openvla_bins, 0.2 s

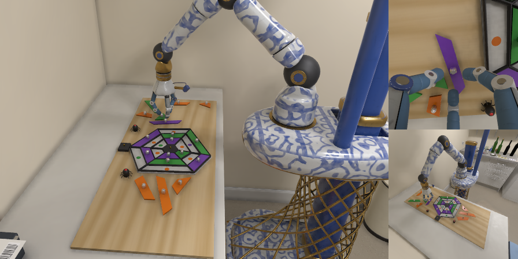R -121 -71 1311, -2 85 52, -65 39 -66, 33, tips 0 -25 147, 21 12 146, -21 12 147. Base. Camera 675, 2 -86 -51

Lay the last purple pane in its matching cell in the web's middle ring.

128 137 133 128 128 128 43 128 131 128 126 127 128 130 126 128 128 128 128
